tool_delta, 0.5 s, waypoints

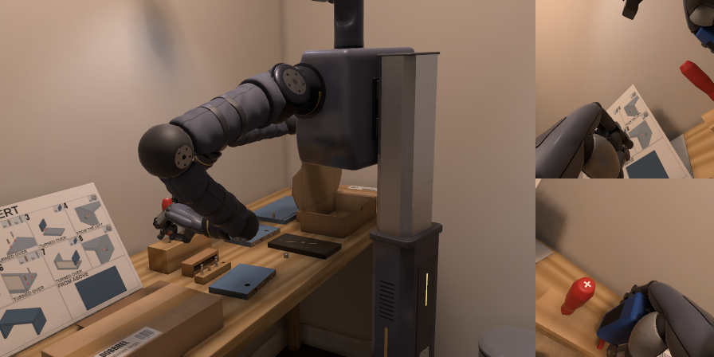R -247 407 1449, -1 100 1, -83 -1 55, 58, tips 15 10 124, 24 83 125, 6 83 125, -10 40 67, -22 39 60. L -268 410 1176, -73 65 20, 59 76 -28, 0, tips 21 -44 80, 18 -48 125, 6 -44 74, -10 -41 66, -22 -39 60. Base. Camera 569, -1 23 97, 100 4 0

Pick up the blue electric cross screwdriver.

R500500500501500500484t500508500i500490500m500490500r500499499l500500500 L500499500t500500500i500500500m500500500r500500500l500500500 B500500500
